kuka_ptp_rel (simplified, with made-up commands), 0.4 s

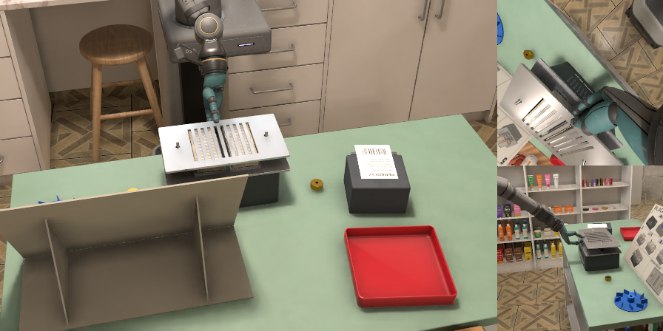R joints 50 43 54 110 68 -23 86, 618 -49 905, 99 -3 -12, -12 -1 -99, 0, tips 13 35 103, 21 46 106, 5 46 105. Torso joints 510. Base. Camera 1781 -230 1748, -75 16 -64, 22 98 0

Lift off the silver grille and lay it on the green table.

PTP_REL {A1 7.29, A2 11.39, A3 6.56, A4 5.07, A5 -31.40, A6 -12.14, A7 16.10}
